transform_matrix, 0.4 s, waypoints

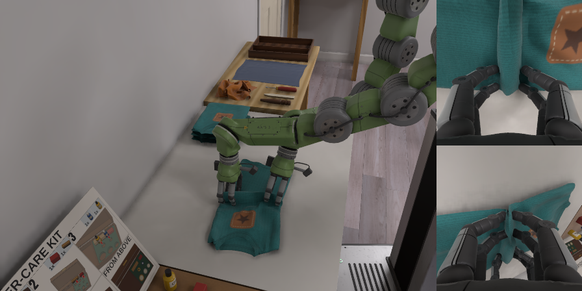R 463 88 30, 27 34 -90, 20 89 40, 4, tips 18 -10 144, 18 10 144, -18 11 144, -18 -7 143. L 600 55 17, 1 0 -100, 25 97 0, 37, tips 19 27 146, 18 -25 146, -18 -26 146, -18 26 146. Base. Camera 538 1052 916, 8 -82 -57, -100 -6 -5
right matrix: -0.942 0.199 0.269 0.463 0.288 0.894 0.344 0.088 -0.172 0.402 -0.899 0.030; gripper: 0.004; thumb: 0.018 -0.010 0.144; index: 0.018 0.010 0.144; middle: -0.018 0.011 0.144; ring: -0.018 -0.007 0.143
left matrix: -0.968 0.253 0.007 0.600 0.253 0.968 -0.002 0.055 -0.007 0.000 -1.000 0.017; gripper: 0.037; thumb: 0.019 0.027 0.146; index: 0.018 -0.025 0.146; middle: -0.018 -0.026 0.146; ring: -0.018 0.026 0.146
base: 0.000 0.000 0.000

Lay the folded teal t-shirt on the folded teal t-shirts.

right matrix: -0.942 0.200 0.269 0.463 0.288 0.893 0.345 0.089 -0.172 0.403 -0.899 0.030; gripper: 0.000; thumb: 0.018 0.018 0.127; index: 0.018 -0.030 0.114; middle: -0.018 -0.029 0.116; ring: -0.018 0.029 0.116
left matrix: -0.968 0.253 0.001 0.597 0.253 0.968 -0.003 0.057 -0.001 -0.003 -1.000 0.012; gripper: 0.057; thumb: 0.019 0.034 0.147; index: 0.018 -0.034 0.146; middle: -0.018 -0.034 0.146; ring: -0.018 0.033 0.147
